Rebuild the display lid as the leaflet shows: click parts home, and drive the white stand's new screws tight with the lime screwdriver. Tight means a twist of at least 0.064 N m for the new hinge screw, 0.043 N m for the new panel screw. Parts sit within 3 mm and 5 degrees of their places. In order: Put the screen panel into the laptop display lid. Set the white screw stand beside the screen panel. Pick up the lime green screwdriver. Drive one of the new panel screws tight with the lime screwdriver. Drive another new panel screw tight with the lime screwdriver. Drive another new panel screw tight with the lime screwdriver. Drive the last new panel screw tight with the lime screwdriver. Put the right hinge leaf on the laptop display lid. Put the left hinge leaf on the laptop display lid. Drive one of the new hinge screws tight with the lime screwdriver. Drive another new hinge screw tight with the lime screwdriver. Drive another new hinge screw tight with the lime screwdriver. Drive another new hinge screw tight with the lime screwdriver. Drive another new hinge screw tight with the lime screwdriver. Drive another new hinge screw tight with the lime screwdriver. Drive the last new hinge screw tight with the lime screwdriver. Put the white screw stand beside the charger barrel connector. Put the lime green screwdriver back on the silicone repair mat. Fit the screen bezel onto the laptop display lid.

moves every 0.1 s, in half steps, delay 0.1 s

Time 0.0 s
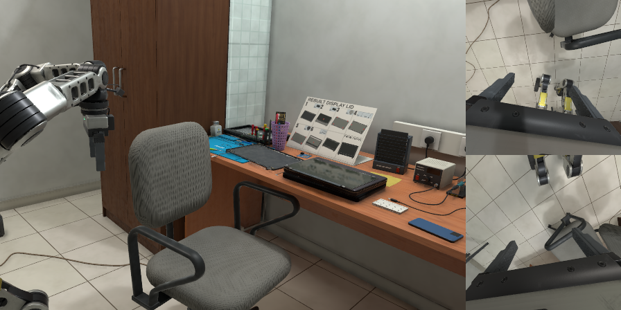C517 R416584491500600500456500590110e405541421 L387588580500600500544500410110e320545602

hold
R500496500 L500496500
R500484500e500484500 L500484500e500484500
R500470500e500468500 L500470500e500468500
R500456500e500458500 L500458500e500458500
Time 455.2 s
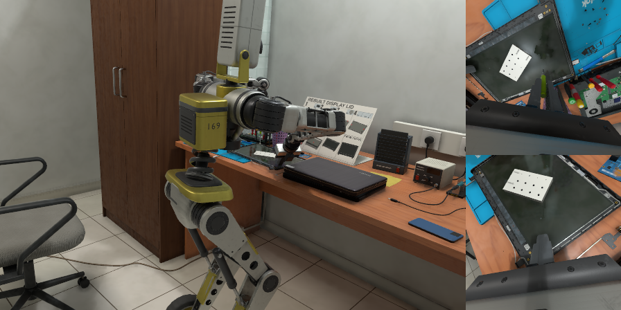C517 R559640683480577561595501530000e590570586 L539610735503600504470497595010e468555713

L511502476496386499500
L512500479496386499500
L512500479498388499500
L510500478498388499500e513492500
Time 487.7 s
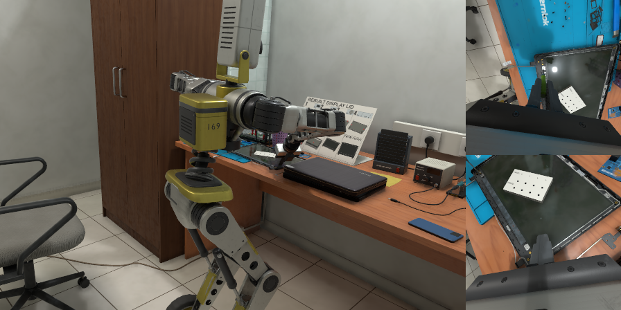C517 R559640683480577561595501530000e590571586 L509617724498600502599501516010e440554705

L500504500499622504500
L500504500497622501500
L500504500497624501500
L502504501497614503500
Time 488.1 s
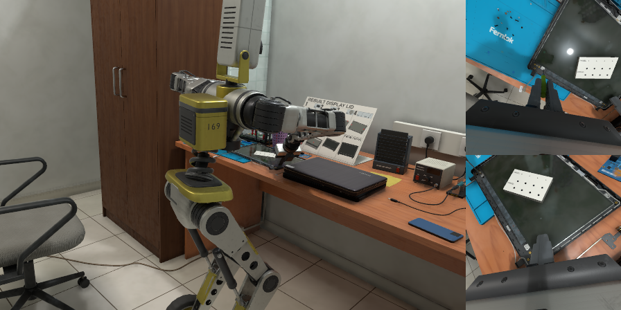C517 R559640683480577561595501530000e590571586 L509617724498600502574502433010e440554705

L502504501499572502500
L500504500500528500500
hold
hold
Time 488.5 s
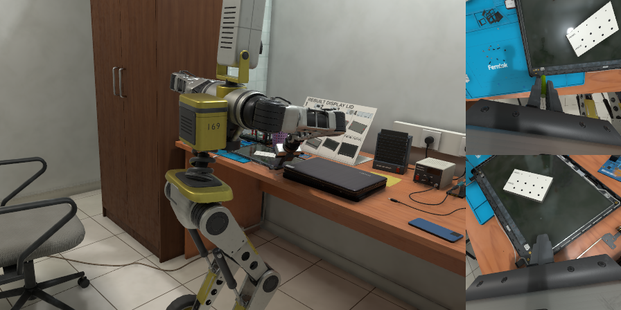C517 R559640683480577561595501530000e590571586 L509617724498600502539502408010e440554705

L502500501
L502494501500494500500
L500494500500452500500
L499498502503406499500
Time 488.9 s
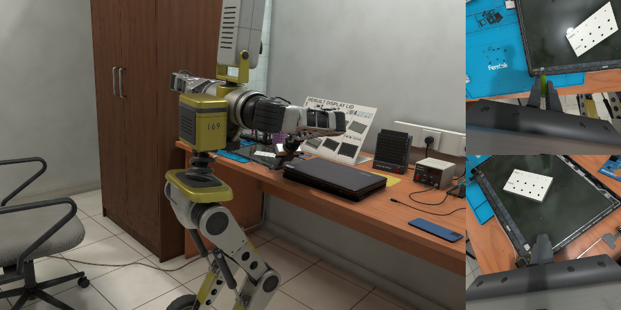C517 R559640683480577561595501530000e590571586 L509617724498600502545502411010e440555705

L499500502503384499500
L500500500503380497500
L500500500503380497500
L500500500503380497500
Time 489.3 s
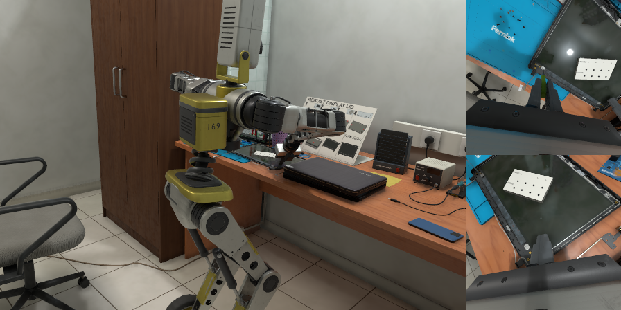C517 R559640683480577561595501530000e590571586 L509617724498600502597503475010e440554705

L500500500501380498500
L500500500501380498500
L501500498503378497500
L501500498503378497500
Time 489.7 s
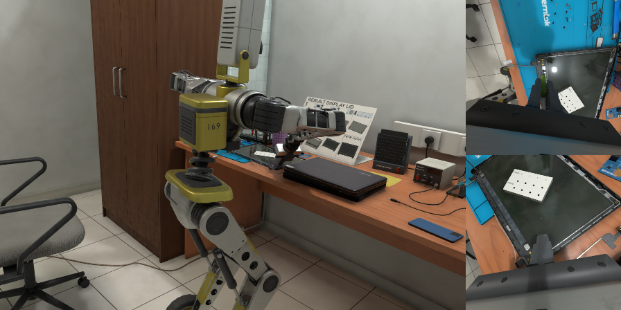C517 R559640683480577561595501530000e590571586 L509617724498600501580501560010e440554705

L500500500503380499500
L500502500503380499500
L500502500503380499500
L500500500503380499500
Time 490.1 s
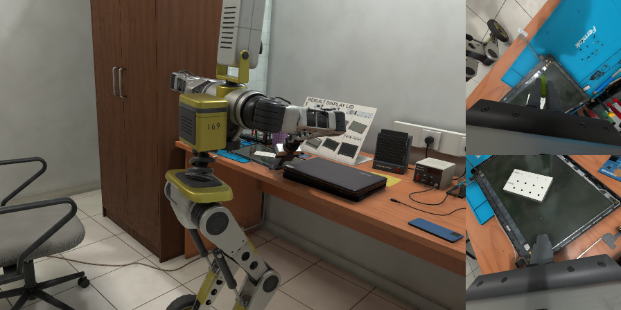C517 R559640683480577561595501530000e590571586 L509617723498600502503498600010e440554705

L500500500503380497500
L500502500503378497500
L501500498503378499500
L502500501503380499500
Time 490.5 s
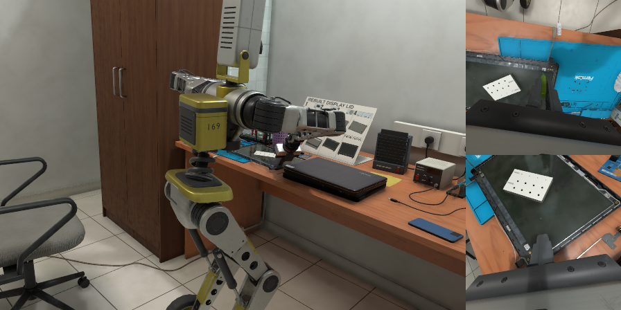C517 R559640683480577561595501530000e590571586 L508617723498600502423497564010e440554705

L502500501503380499500
L502500501503380497500
L502500501503380497500
L499500502503380499500
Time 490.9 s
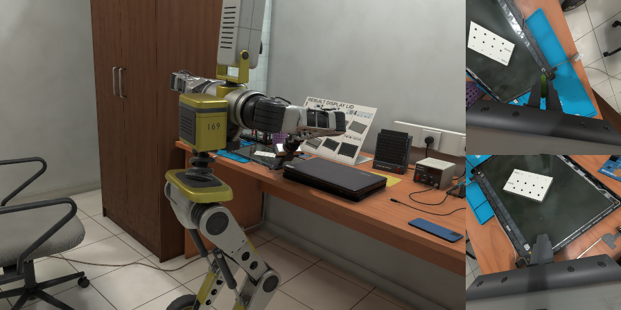C517 R559640683480577561595501530000e590571586 L509617723498600502402499480010e440554705

L499500502501378498500
L500500500503378497500
L500502500503380497500
L500504500503388499500
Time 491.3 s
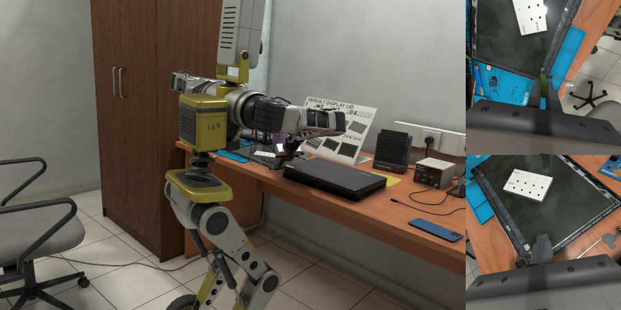C517 R559640683480577561595501530000e590571586 L509617723498600502455501411010e440554705

L499506502500428500500
L501506503500474500500
L500506500
L500504500500508500500
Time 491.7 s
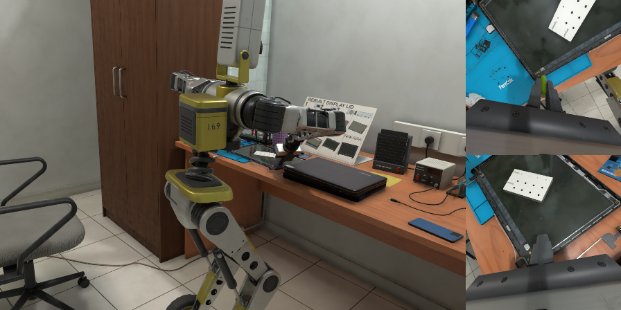C517 R559640683480577561595501530000e590571586 L509617724498600502496502400010e440555705

L500504500498550499500
L500504500497596501500
L500504500497618503500
L501504498497622503500
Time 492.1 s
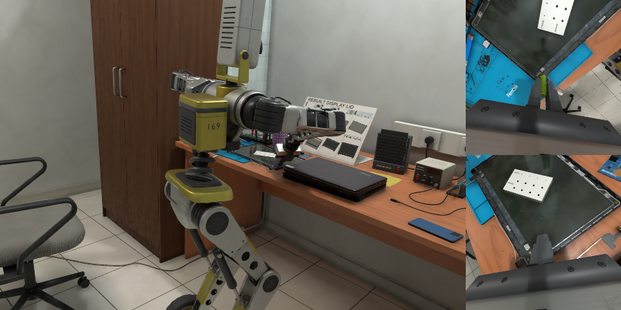C517 R559640683480577561595501530000e590571586 L509617724498600502452501412010e440554705

L500504500497624501500
L500504500497624501500
L500504500497622503500
L500504500497622503500
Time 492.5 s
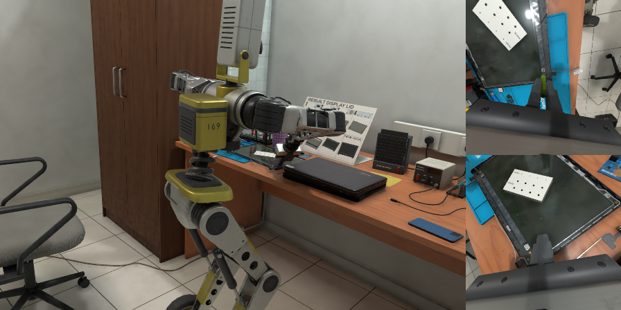C517 R559640683480577561595501530000e590571586 L509617723498600502401498483010e440554705

L498504499497624501500
L498504499497624501500
L500504500497622503500
L500504500497622503500
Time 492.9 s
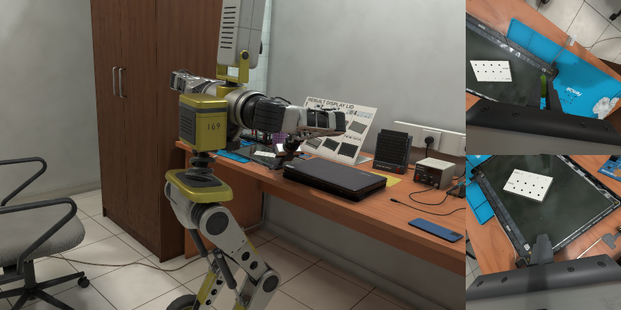C517 R559640683480577561595501530000e590571586 L509617723498600502426497567010e440554705

L497504501497624503500
L497504501497624501500
L499504502497622503500
L499504502497622503500
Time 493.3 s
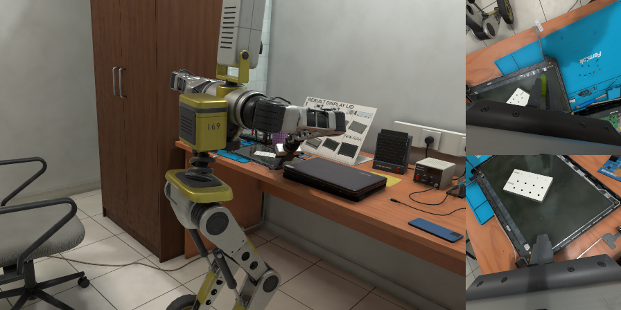C517 R559640683480577561595501530000e590571586 L508617723498600502506498600010e440554705

L499504502497624503500
L500504500497624501500
L500504500497622501500
L499504502497622501500
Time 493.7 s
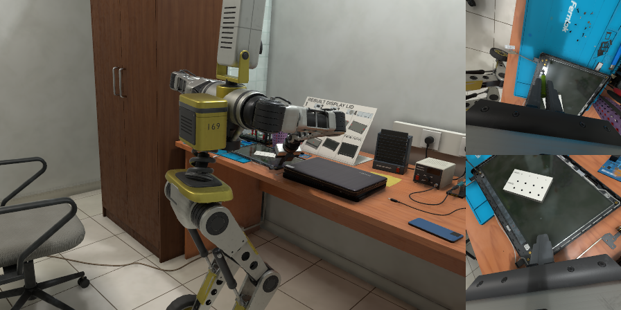C517 R559640683480577561595501530000e590571586 L509618724498600502582501557010e440553705

L499504502497622503500
L500504500497624503500
L500504500499624504500
L500504500497622501500
